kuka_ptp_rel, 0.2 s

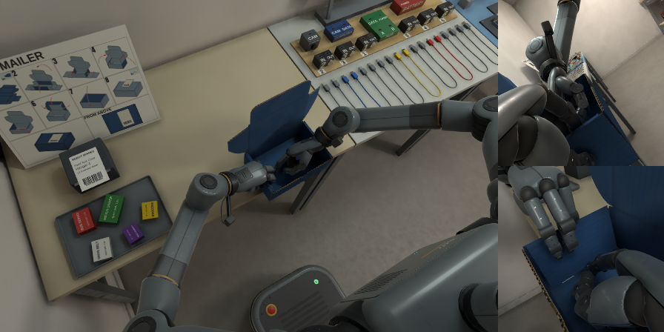R joints 56 61 -87 90 -47 38 159, 452 -55 881, -57 37 -74, 71 67 -21, 0, tips 35 77 94, 30 110 120, 6 40 65, -13 37 59. L joints 39 60 -68 93 -38 40 84, 475 48 902, 1 -42 -91, -3 91 -42, 12, tips 17 -36 122, 25 -64 124, 6 -64 124, -14 -43 56. Torso joints 700. Base. Camera 213 315 1791, 34 -26 -90, -49 -87 7

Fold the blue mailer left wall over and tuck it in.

L: GRIP(0.4)
